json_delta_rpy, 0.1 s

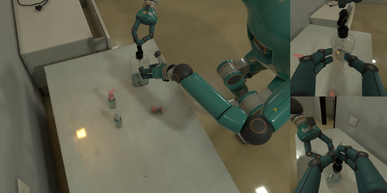R 618 -183 689, 54 76 -37, 84 -51 16, 0, tips 0 -4 145, 12 4 146, -12 4 146. L 612 -109 598, 27 -76 -59, -96 -27 -9, 25, tips 0 21 145, 12 -21 146, -12 -21 146. Camera 886 600 1455, -20 -55 -81, -94 35 0

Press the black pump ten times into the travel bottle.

{"right": {"position": {"x": 0.0, "y": 0.0, "z": -1.5}}, "left": {"position": {"x": 0.9, "y": -4.0, "z": 0.7}, "rotation": {"roll": 0.0, "pitch": 0.0, "yaw": 0.3}, "grip": 0.08}}
